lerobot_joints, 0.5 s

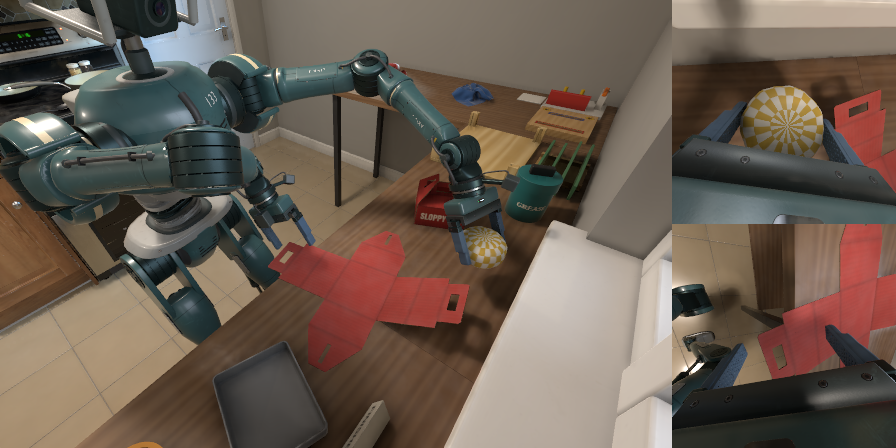R joints 104 -15 -117 121 -117 78 48, 278 71 30, 49 4 -87, 87 8 49, 110. L joints 102 32 -122 65 -69 37 1, 688 208 100, 50 -26 -82, -45 -89 1, 99. Torso joints 398. Base. Camera 679 -354 583, -41 64 -65, 85 53 -2
{"right_j1.pos": 104.0, "right_j2.pos": -15.0, "right_j3.pos": -116.7, "right_j4.pos": 121.5, "right_j5.pos": -116.7, "right_j6.pos": 77.9, "right_j7.pos": 48.2, "right_grip.pos": 100, "left_j1.pos": 101.8, "left_j2.pos": 31.6, "left_j3.pos": -121.8, "left_j4.pos": 65.1, "left_j5.pos": -69.2, "left_j6.pos": 37.2, "left_j7.pos": 0.9, "left_grip.pos": 90, "t1.pos": 397.5, "forward.pos": 0.0, "left.pos": 0.0, "turn_left.pos": 0.0}

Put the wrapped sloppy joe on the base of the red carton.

{"right_j1.pos": 103.9, "right_j2.pos": -15.0, "right_j3.pos": -116.7, "right_j4.pos": 121.5, "right_j5.pos": -116.8, "right_j6.pos": 77.9, "right_j7.pos": 48.2, "right_grip.pos": 100, "left_j1.pos": 102.2, "left_j2.pos": 37.1, "left_j3.pos": -117.8, "left_j4.pos": 78.6, "left_j5.pos": -68.8, "left_j6.pos": 38.0, "left_j7.pos": -11.4, "left_grip.pos": 89, "t1.pos": 397.6, "forward.pos": -0.1, "left.pos": 0.0, "turn_left.pos": 0.0}
